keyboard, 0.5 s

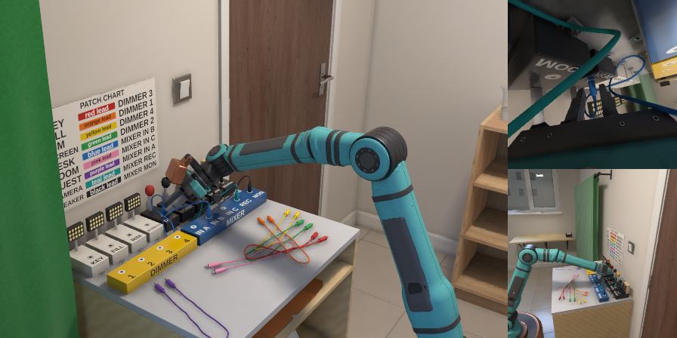R -253 887 1658, -75 57 -35, 42 0 -91, 26. Camera 949, 1 41 91, 100 -2 0

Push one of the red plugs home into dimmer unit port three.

> d67 r61 s16 i4 e10 l12
